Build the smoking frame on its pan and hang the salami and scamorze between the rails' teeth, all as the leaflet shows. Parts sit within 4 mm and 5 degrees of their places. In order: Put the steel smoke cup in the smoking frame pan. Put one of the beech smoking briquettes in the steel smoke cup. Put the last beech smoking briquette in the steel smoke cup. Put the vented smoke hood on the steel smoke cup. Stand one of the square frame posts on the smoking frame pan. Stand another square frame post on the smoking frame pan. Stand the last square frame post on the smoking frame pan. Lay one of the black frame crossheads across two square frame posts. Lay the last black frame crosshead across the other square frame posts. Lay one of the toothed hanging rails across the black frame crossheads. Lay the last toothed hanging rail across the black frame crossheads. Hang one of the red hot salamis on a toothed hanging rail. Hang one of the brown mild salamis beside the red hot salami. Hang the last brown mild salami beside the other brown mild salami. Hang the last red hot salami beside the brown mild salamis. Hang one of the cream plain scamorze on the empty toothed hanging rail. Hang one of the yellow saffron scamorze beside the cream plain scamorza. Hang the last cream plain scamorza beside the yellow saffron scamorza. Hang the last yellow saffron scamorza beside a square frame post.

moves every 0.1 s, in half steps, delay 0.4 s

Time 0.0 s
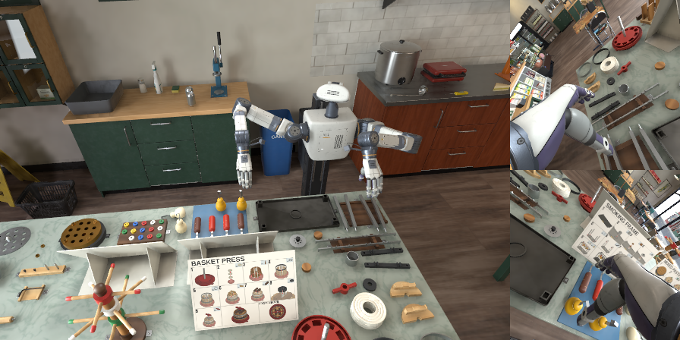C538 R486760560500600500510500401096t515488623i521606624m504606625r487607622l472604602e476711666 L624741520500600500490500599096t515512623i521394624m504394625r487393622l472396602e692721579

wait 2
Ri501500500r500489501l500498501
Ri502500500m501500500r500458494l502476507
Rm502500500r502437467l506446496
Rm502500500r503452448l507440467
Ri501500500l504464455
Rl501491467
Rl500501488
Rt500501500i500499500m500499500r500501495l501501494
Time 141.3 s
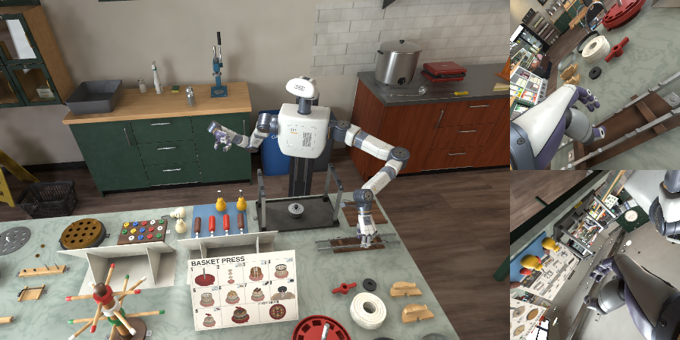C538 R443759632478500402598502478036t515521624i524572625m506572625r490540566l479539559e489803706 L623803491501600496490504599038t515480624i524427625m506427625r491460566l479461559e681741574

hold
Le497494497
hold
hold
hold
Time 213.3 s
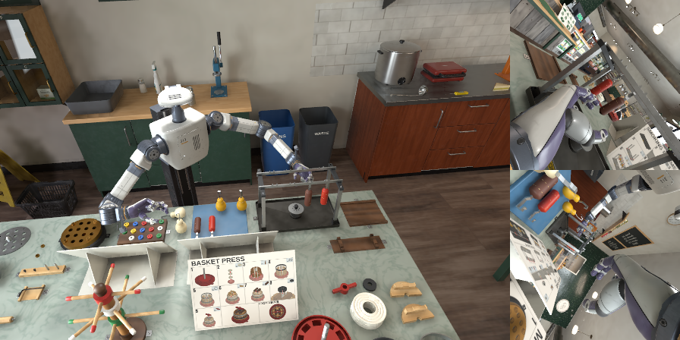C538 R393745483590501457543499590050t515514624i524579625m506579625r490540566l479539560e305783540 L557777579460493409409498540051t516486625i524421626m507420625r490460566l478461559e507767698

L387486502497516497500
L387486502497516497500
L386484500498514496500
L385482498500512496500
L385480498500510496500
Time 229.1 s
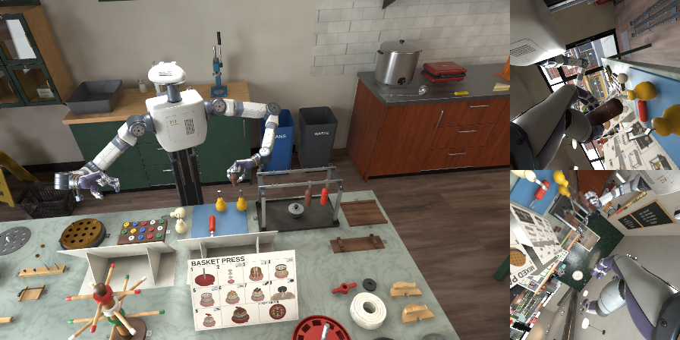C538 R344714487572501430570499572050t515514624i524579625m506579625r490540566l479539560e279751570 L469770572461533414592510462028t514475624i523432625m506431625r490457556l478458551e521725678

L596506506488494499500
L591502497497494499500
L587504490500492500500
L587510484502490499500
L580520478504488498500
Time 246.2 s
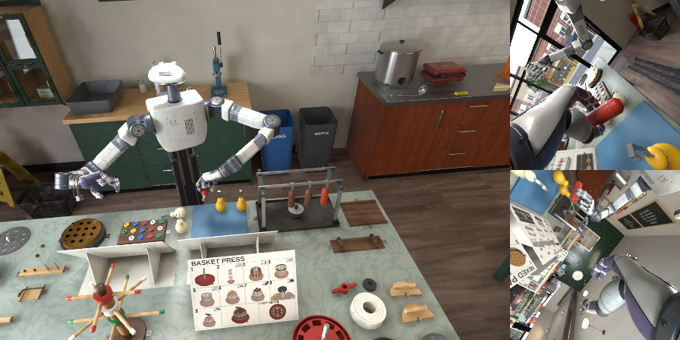C538 R344714487572501430570500572050t515514624i524579625m506579625r490540566l479539560e279751570 L429773554467590471594533494028t515475624i524432626m506432625r490457556l478458551e520718623

L515492528473504512500
L523494538463506516500
L527496536461506515500
L532498534462506512500
L537498530461504511500
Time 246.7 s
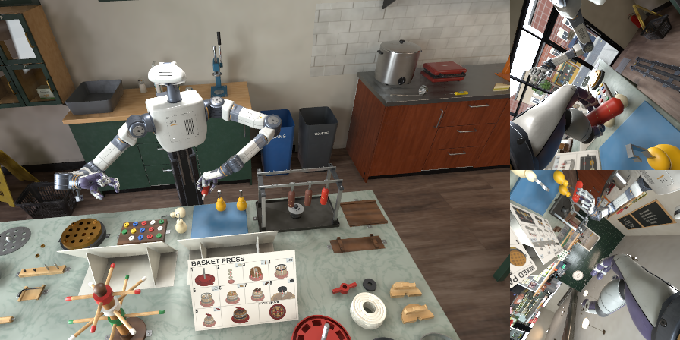C538 R344714487572501430570499572050t515514624i524579625m506579625r490540566l479539560e279751570 L429772555464587467593535492028t515475624i524432626m506432625r490457556l478458551e520720626

L543500529460504509500
L549502531459502507500
L557502530459502505500
L562504527458500503500
L570504524458500499500
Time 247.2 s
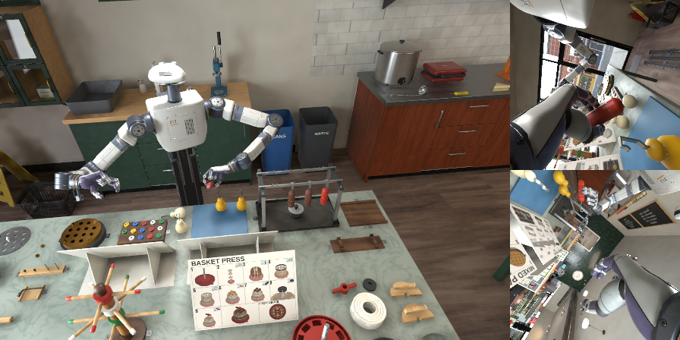C538 R344714487572501430570499572050t515514624i524579625m506579625r490540566l479539560e279751570 L436771563454568444588540476028t515475624i524433626m506432625r490457556l478458551e523729648

L576506523459498496500
L582508523459496496500
L588510522460494494500
L598510525460494494500
L605510526463494495500
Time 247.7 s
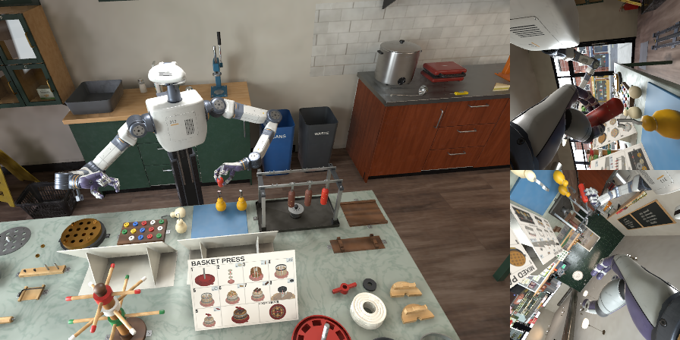C538 R344714487572501430570499572050t515514624i524579625m506579625r490540566l479539560e279751570 L450770569451544425587532462028t515475624i524433626m506432625r490457556l478458551e521731666

L606512528470494496500
L604512529478494499500e500486511
L598510529
L589510529500498504500
L582512527510498507500
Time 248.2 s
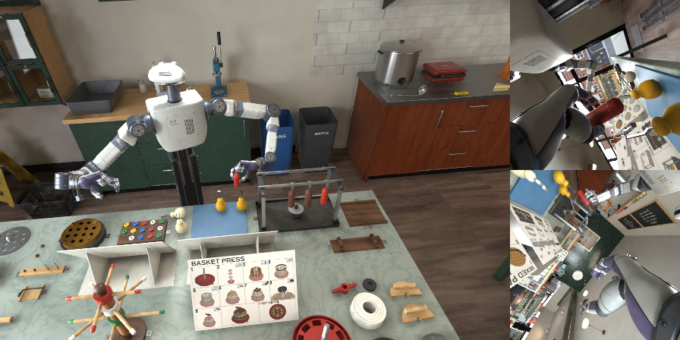C538 R344714487572501430570499572050t515514624i524579625m506579625r490540566l479539560e279751570 L473771575456518412589515458028t515475624i524433626m506432625r490457556l478458551e520727677

L580516524515496509500
L581520510514494507500
L579526496511492504500
L575532476506490499500
L567536458502486495500
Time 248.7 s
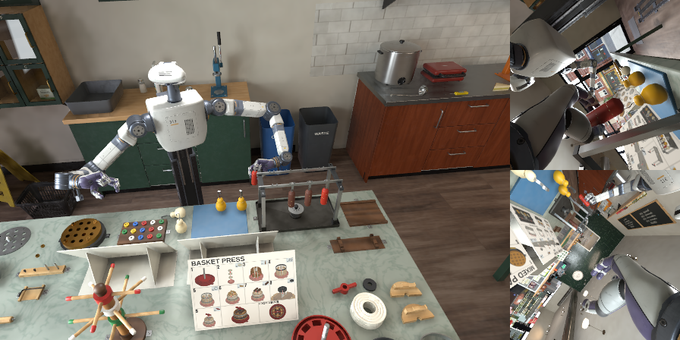C538 R344714487572501430570500572050t515514624i524579625m506579625r490540566l479539560e279751570 L496774582458510410591513460028t515475624i524433626m506432625r490457556l478458551e520725679

L558530433502480490500
L549520413503474486500
L531502397505470481500
L513488390507468477500
L497482388505468481500
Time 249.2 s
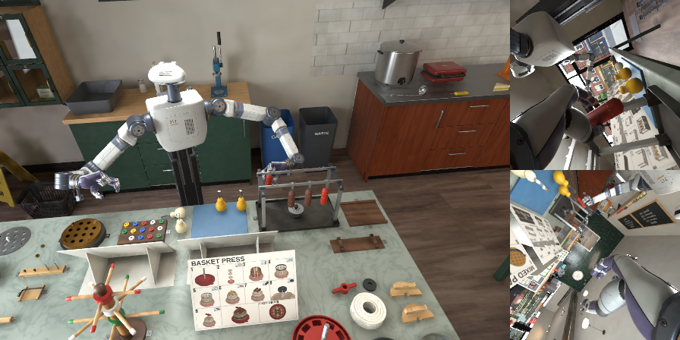C538 R344714487572501430570500572050t515514624i524579625m506579625r490540566l479539560e279751570 L515780580465516408593518467028t515475624i524433626m506432625r490457556l478458551e520731672

L490484388495472485500e500510465
L486494395487476490500e492524458
L486500403480480494500
L485506415477484497500
L485504426475488498500
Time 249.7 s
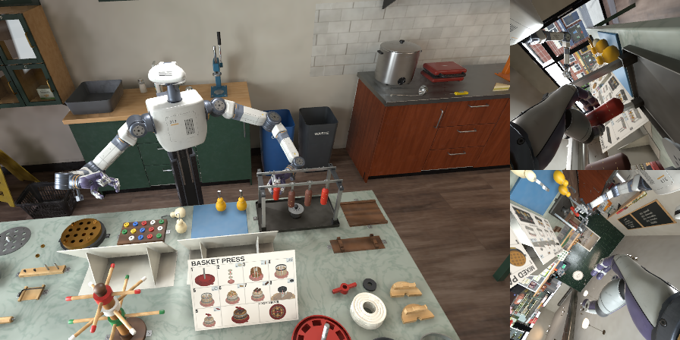C538 R344714487572501430570500572050t515514624i524579625m506579625r490540566l479539560e279751570 L523781555490523403599504490028t515475624i524433626m506432625r490457556l478458551e520735664

L488496442479490498500
L492484458484492498500
L496472476491494500500
L496462491496498500500
L497458499
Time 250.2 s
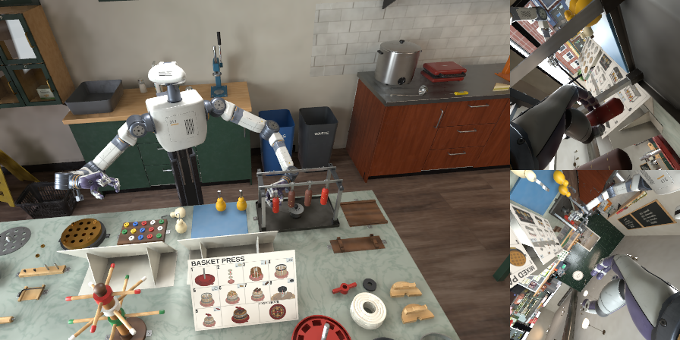C538 R344714487572501430570500572050t515514624i524579625m506579625r490540566l479539560e279751570 L521781533506508400600499506028t515475624i524433626m506432625r490457556l478458551e516744652

L499456503
L499458503
L499458503498500501500
L499472503
hold
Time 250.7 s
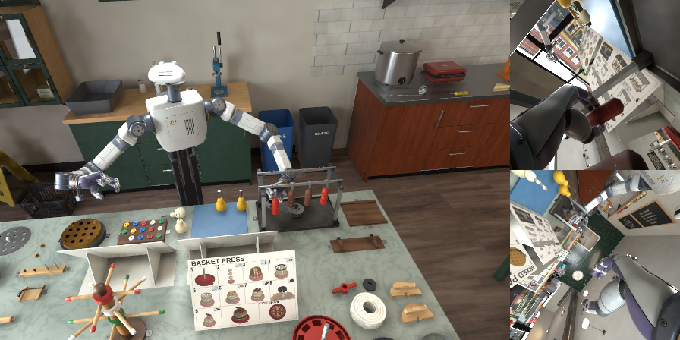C538 R344714487572501430570500572050t515514624i524579625m506579625r490540566l479539560e279751570 L520774527509500400600499509028t515475624i524433626m506432625r490457556l478458551e516745650

hold
hold
Li498515495l501502502
hold
hold
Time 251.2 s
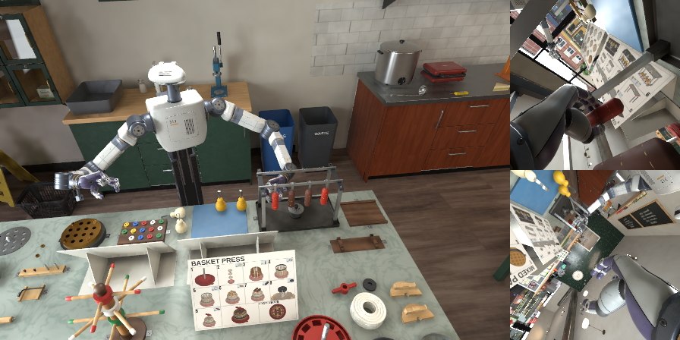C538 R344714487572501430570499572050t515514624i524579625m506579625r490540566l479539560e279751570 L520766527510499400600500510028t515475624i524433626m506432625r490457556l478458551e517742652

Li498513496l501502502
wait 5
L499500512
L499500522
L498502531501500502500
L498502531
L499504522499500503500
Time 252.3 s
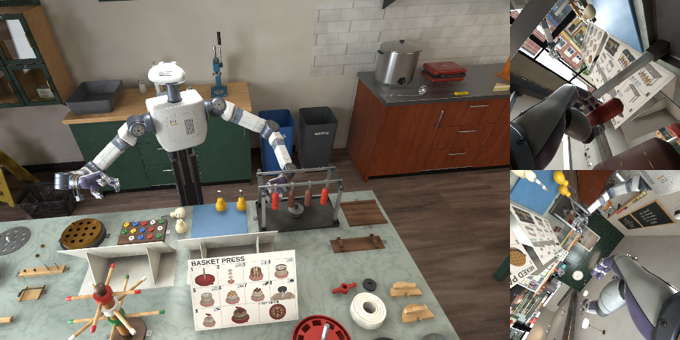C538 R344714487572501430570499572050t515514624i524579625m506579625r490540566l479539560e279751570 L520766527510499400600500510028t515475624i524432626m506432625r490456556l479462554e517742652

L499508513
L500510504
L500512500
L500514500
L498516501
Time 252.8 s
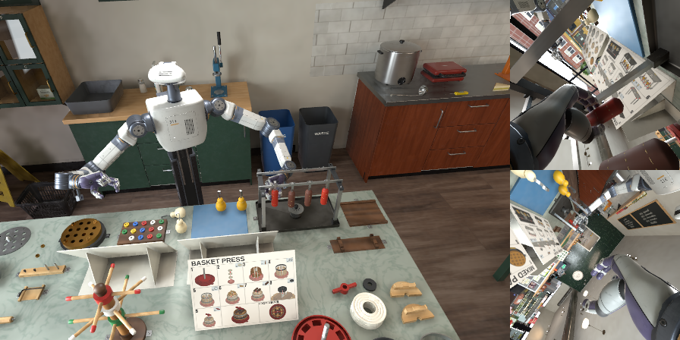C538 R344714487572501430570500572050t515514624i524579625m506579625r490540566l479539560e279751570 L519767533510500400600501510028t515475624i524432626m506432625r490457556l479462554e518741658

L500514500
L501512497
L501508497
L499504498
hold
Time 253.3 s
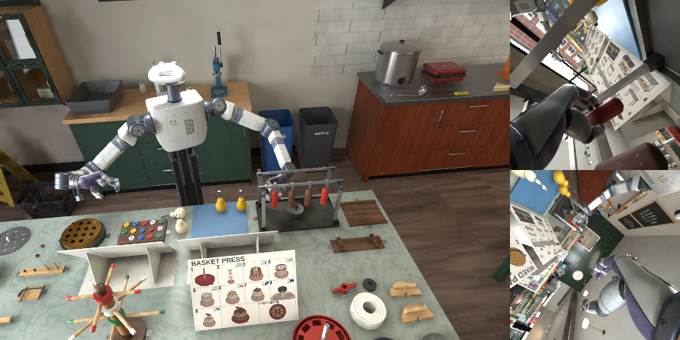C538 R344714487572501430570499572050t515514624i524579625m506579625r490540566l479539560e279751570 L519770534510499400600501510028t515475624i524432626m506432625r490456556l479462554e517743658

hold
R507522516502492505500t500488500i500512500m500512500 L500500500t501487497i499507498m500506498
R517546534504486514500t500486500i500514500m500514500 Lt500501500i500501500m500501500
R525570548506478519500i500511500 Lt500502500i500498500m500498500
R529578555505476522500e491502519 L499500503t500503500i500496500m500496500
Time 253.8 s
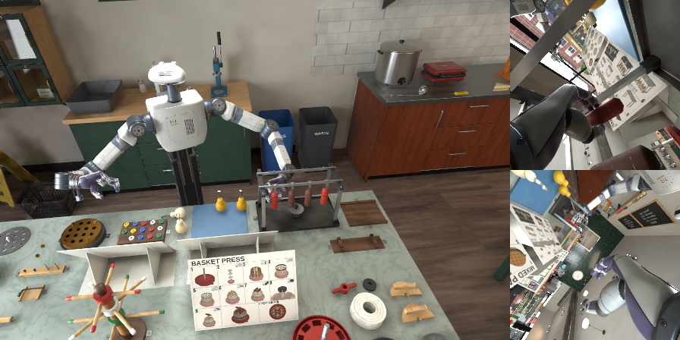C538 R344714487572501430570499572050t515514624i524579625m506579625r490540566l479539560e279751570 L519772534510499400600501510028t515475624i524432626m506432625r490457556l479462554e516744657

R530584559506474524500e488498518 L498500516t500508500i500488500m500489500r500501502l500500501
R530584559506472524500e488496516 L497500534502500499500t500509500r500502505l500500502
R533584560509472525500e491496510 L499500553506502499500t500506500i500494500m500494500r500501504l500499504
R533582560508472523500e492494508 L503498562513506501500t500502500r500503504
R533584560508472523500 L511498554524512500500r500502504l500499503
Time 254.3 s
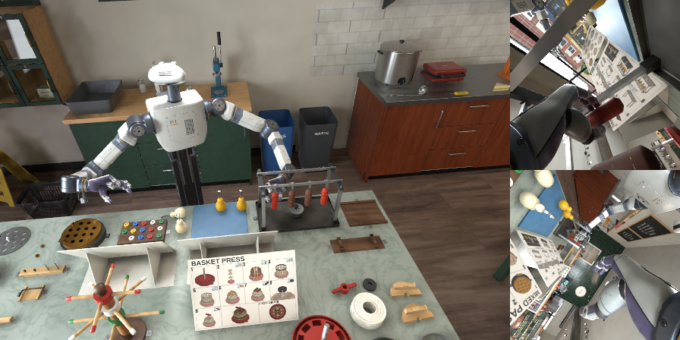C538 R350728497580513442558505581078t515500624i524593625m506593625r490540566l479539560e279753573 L519772534510499400600501510035t515479624i524429626m506429625r490457556l479462554e516744657

R532584558506472524500 L519498544530516500500t501499500
R534584557507472525500 L524504555530524504500r500500502
R533584555507474525500e498492490 L522514575524530509500r500500502
R534582557509474525500e501492487 L515522598509532516500
R533582560509474525500e506498484 L504526608497534519500
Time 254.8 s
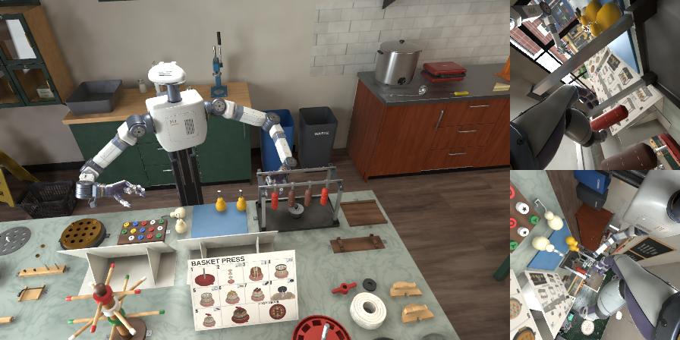C538 R358749513587532462537509593078t515500624i524593625m506593625r490540566l479539560e276752576 L520772546505510401600500505051t514486624i524420626m506420625r490460563l479461559e519737666

R535584559508472523500e515506480 L482524613494534522500r500499501
R534584557506472524500 L458514604495532519500
R534584557506472524500 L430498583496528515500
R534584557506474524500 L408486560495522509500
R534582557508474523500 L392480528491516500500
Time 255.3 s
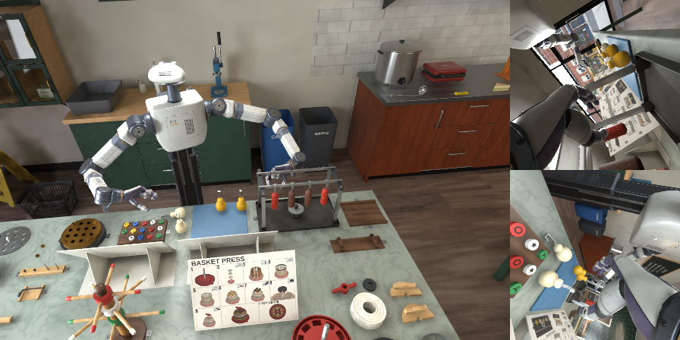C538 R366770528584552484513509599078t515500624i524593625m506593625r490540566l479539560e277751574 L522776567478520404597511480050t515486624i524420626m506420625r490460565l479461559e521731669

R535580555508476523500 L384480500484510494500
R536568541505482517500 L385472487478506490500
R532552528502488510500 L395462494475502489500
R519528513 L422442526480500489500
R507510506 L448430556488500492500
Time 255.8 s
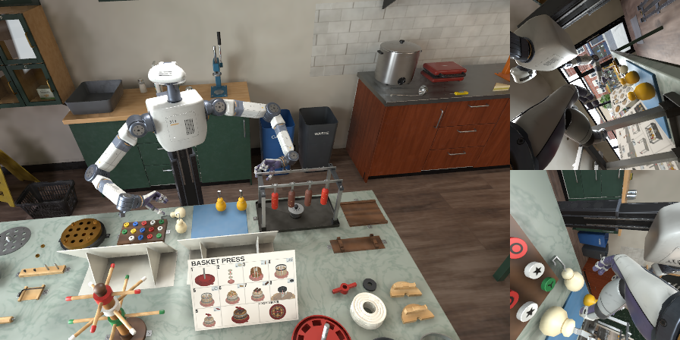C538 R374792543574567506489503599078t515500624i524593625m506593625r490540566l479539560e284757570 L502774583460513409591516462050t515486624i524420626m506420625r490459566l479461559e520726678

L472432567
L486448557
L497472532
R502500499501500502500 L500490511
hold
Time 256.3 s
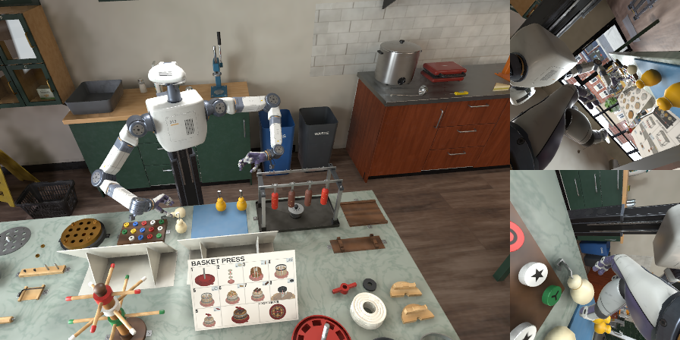C538 R379801548569571512482501598078t515500624i524593625m506593625r490540566l479539560e291762568 L482762588459504409591503459050t515486624i524420626m506420625r490459566l479461559e520714686

hold
hold
R515516504501502497500
R531532506
R538540507501502497500
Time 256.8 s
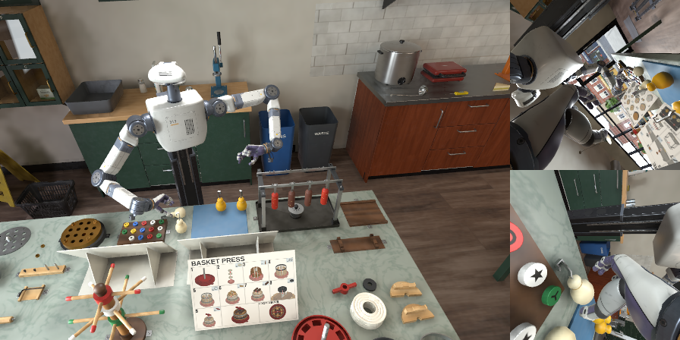C538 R379801548568572513482500598078t515500624i524593625m506593625r490540566l479539560e291762568 L481757593459503409591503459050t515486624i524420626m506420625r490459566l479461559e519702690

R533532505501502497500
R527528506
R522522506
hold
hold
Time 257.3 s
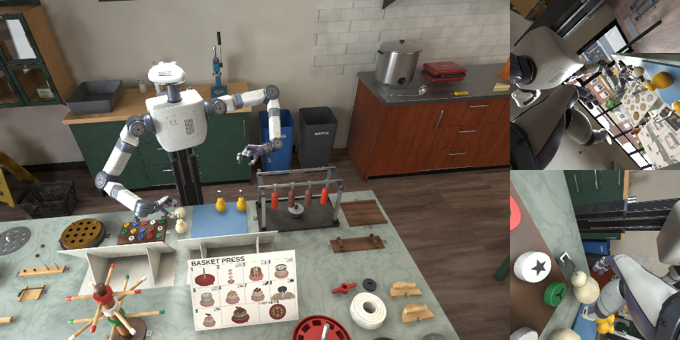C538 R384806549570571512483500598078t515500624i524593625m506593625r490540566l479539560e295766568 L481757593459503409591503459050t515486624i524420626m506420625r490459566l479461559e519703690

hold
R500500500
hold
Rt502517500i497486500m498488500
Rt502518500i498485500
Rt502514500i498486500m499489500
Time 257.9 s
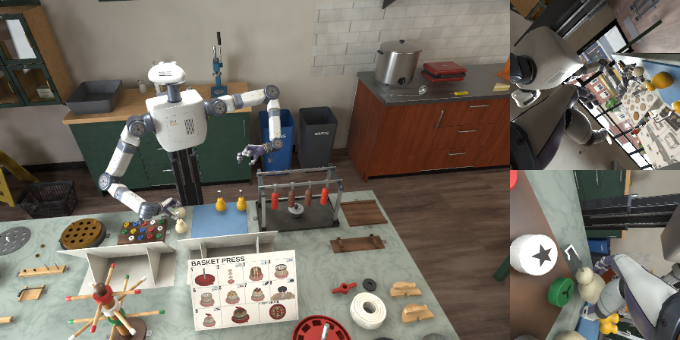C538 R388810550570570512483500599078t515500624i524593625m506593625r490540566l479539560e299768569 L481757593459503409591503459050t515486624i524420626m506420625r490459566l479461559e519703690

Rt501507500i499489500m500490500
Rt501511499i499488499m500490500
Ri500490499m500489499
Ri500492499m500488498
Rt500513499m500488498
Rm500489498
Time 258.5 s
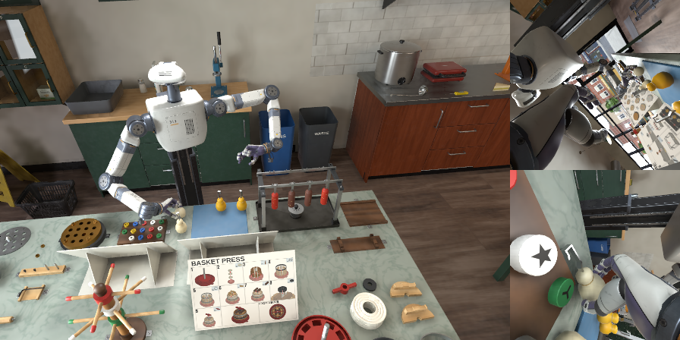C538 R388810550570570512483500599053t517512625i521580626m504580626r490540566l479539560e299769569 L481757593459503409591503459050t515486624i524420626m506420625r490459566l479461559e519703690

Ri500494499m500490498
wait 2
R498470501
R496442506503504501500
R487434519510514502500
R476450535519524503500
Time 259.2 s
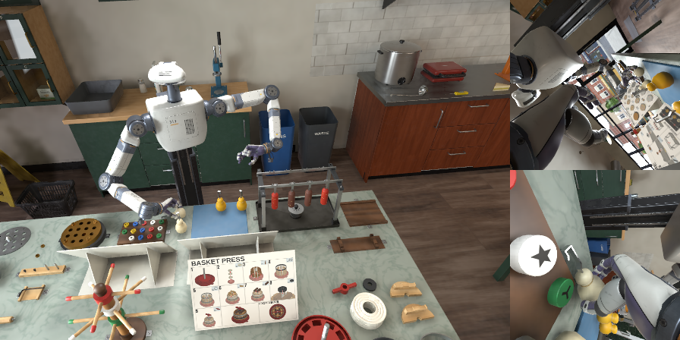C538 R388810550570570512483500599051t518511625i521577626m503576626r490540566l479539560e299769569 L481757594459503409591503459050t515486624i524420626m506420625r490459566l479461559e519703690

R466468543522532501500
R465478544524534500500
R465484546525534502500
R466486543525534502500
R469486544525534502500
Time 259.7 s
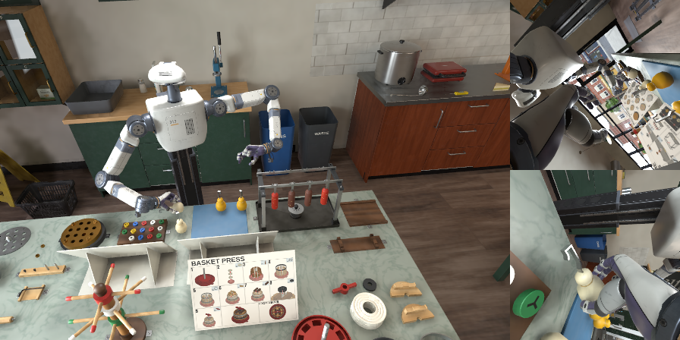C538 R386800553570571510492494599051t518510625i521576626m503576626r490540566l479539560e293765571 L481757593459503409591503459050t515486624i524420626m506420625r490459566l479461559e519703690

R472484541526534504500
R477484536527532506500
R482484530526530508500
R493482523526530510500
R501482517527528512500
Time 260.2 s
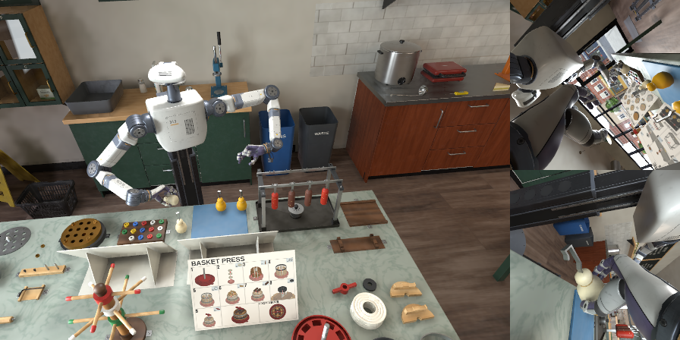C538 R378795563571570504520474594051t518510625i521576626m503576626r490540566l479539560e278759586 L481757593459503409591503459050t515486624i524420626m506420625r490459566l479461559e519703690

R510482509528526514500
R517480499530524518500
R528478490530522519500
R536480482529518522500
R544480476530516524500
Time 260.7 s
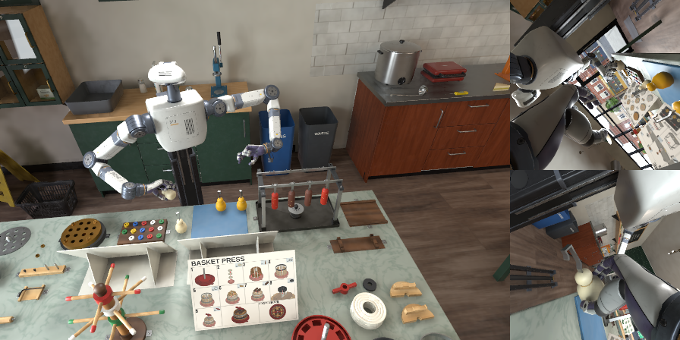C538 R374791570566575502546457578051t518510625i521576626m503576626r490540566l479539560e271752597 L481757593459503409591503459050t515486624i524420626m506420625r490459566l479461559e519703690

R550480469530514524500
R556480464533512525500
R559484461531510526500
R560486458531510526500
R562488457531510526500
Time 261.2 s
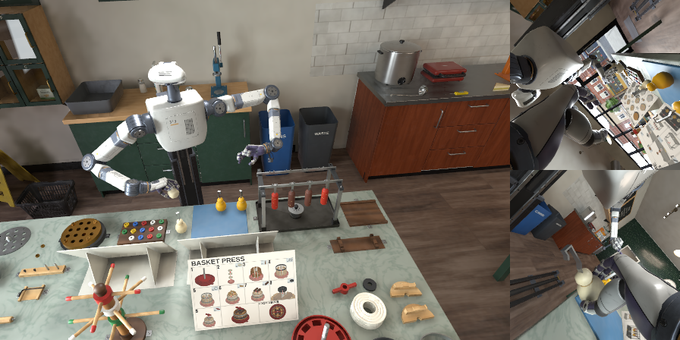C538 R381787568553584512566450556051t518510625i521576626m503576626r490540566l479539560e273753589 L481757593459503409591503459050t515486624i524420626m506420625r490459566l479461559e519703690

R560492458532508528500
R560498458532508528500
R558504459532508528500
R557508460529508527500
R553514461529508527500
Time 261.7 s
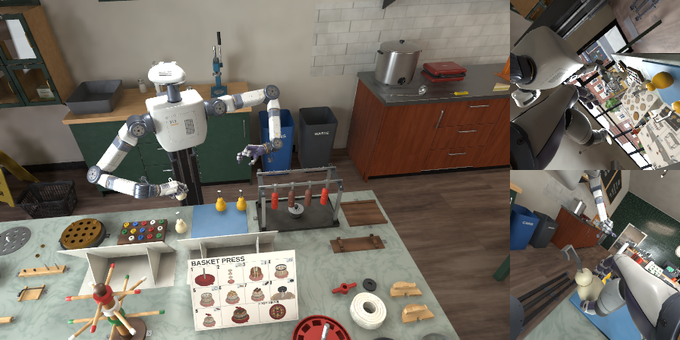C538 R394784559536588531581454536051t518510625i521576626m503576626r490540566l479539560e287760570 L481757593459503409591503459050t515486624i524420626m506420625r490459566l479461559e519703690

R551522462530508528500
R550530465530508528500
R550536465528506529500
R548542466528506529500
R546544465528506529500
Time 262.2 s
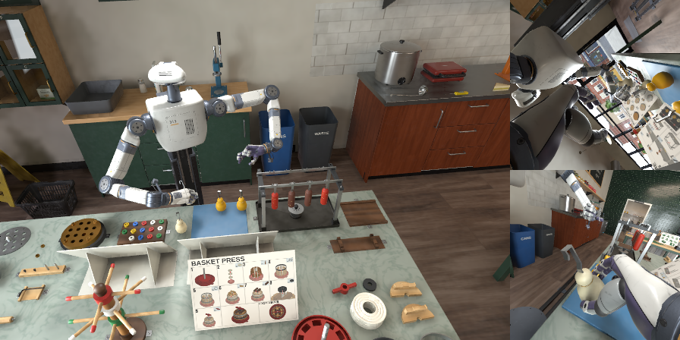C538 R408785550519583552592467520051t518510625i521576626m503576626r490540566l479539560e307765557 L481757593459503409591503459050t515486624i524420626m506420625r490459566l479461559e519703690

R544548465529506527500
R541548469526506526500
R532552477520504520500
R520550485510504513500
R508536494505502507500
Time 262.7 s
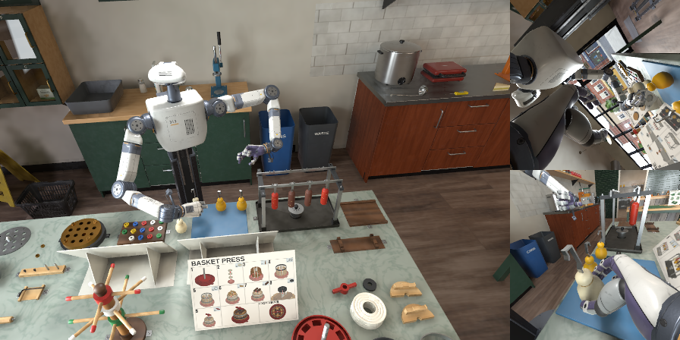C538 R419793543503570571599487509051t518510625i521576626m503576626r490540566l479539560e326766549 L481757593459503409591503459050t515486624i524420626m506420625r490459566l479461559e519703690

hold
hold
hold
hold
hold
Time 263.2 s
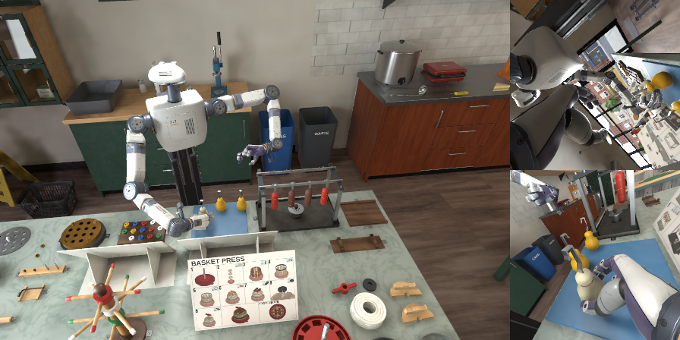C538 R425804538496558581600500505051t518510625i521576626m503576626r490540566l479539560e341766546 L481757593459503409591503459050t515486624i524420626m506420625r490459566l479461559e519703690

hold
R502498499499492498500
R504498500501484497500
R508496499500478496500
R508498499500478496500
R507498501500478496500
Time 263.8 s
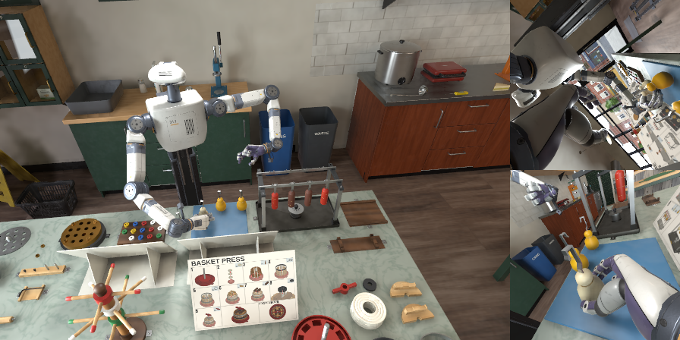C538 R425805538496558581600500505051t518510625i521576626m503576626r490540566l479539560e341766546 L481757593459503409591503459050t515486624i524420626m506420625r490459566l479461559e519703690

R505498502501482497500
R503502501502488499500
R502508499500494500500
R500512500
R500512500
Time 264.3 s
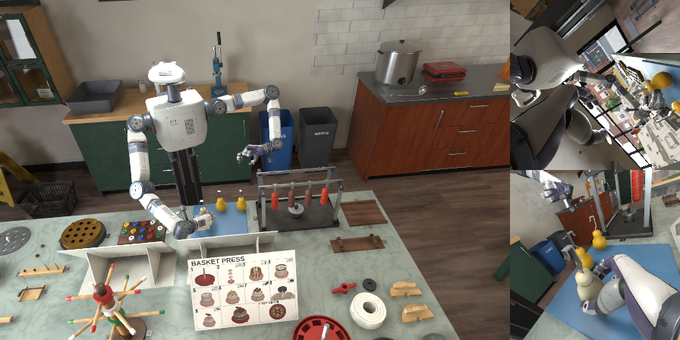C538 R426804538484558580597497522051t518510625i521576626m503576626r490540566l479539560e351762544 L481757593459503409591503459050t515486624i524420626m506420625r490459566l479461559e519703690

R500512500
R500510500
R500506500
hold
R500502500
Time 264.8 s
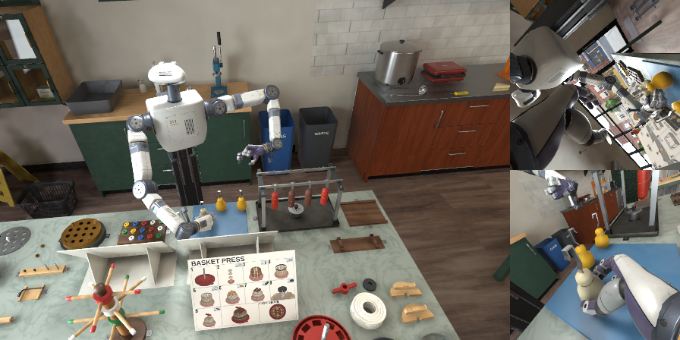C538 R426807538481558579596496526051t518510625i521576626m503576626r490540566l479539560e355761544 L481757593459503409591503459050t515486624i524420626m506420625r490459566l479461559e519703690

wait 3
Lt500503501i499496501m500505498
Lt500511501i497488501m499518489
Lt500519500i495480499m499530471
Lt500521498i494480497m500528459
Lt500515498i494487497m501514466
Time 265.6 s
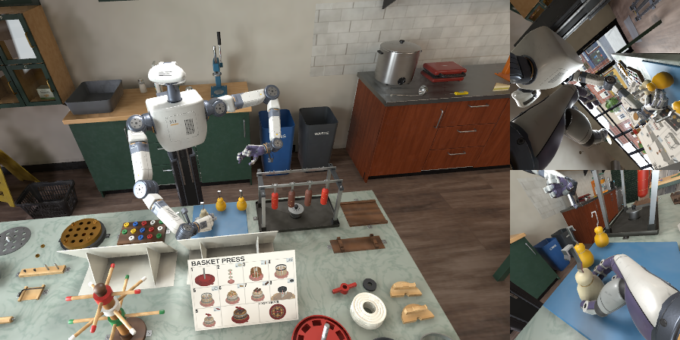C538 R426808538481558579597496526051t518510625i521576626m503576626r490540566l479539560e356761544 L481757593459503409591503459050t515486624i524420626m506421625r490459566l479461559e519703690

Lt500508498m501505481
Lm501501492
hold
Rt499511499i500496499m500493498 Lm500500499
Rt500504500i500499500m500498500
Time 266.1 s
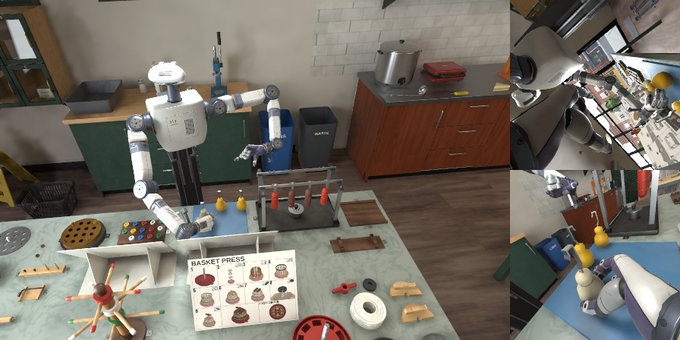C538 R426808538481558579597496526051t518510625i521576626m503576626r490540566l479539560e356761544 L481757593459503409591503459071t515511623i516394624m506456579r490459566l479461559e519703690

Rt500499500i500501500m500501500
Rt500497500i500503500m500503500
R501500497t500495500i500505500m500505500
R502492490t498486499i501516500m501519499
R506482478t497490500i501514500m502515499
R510468463t498497500i502508500m503509499
R512456458496500502500t498503500
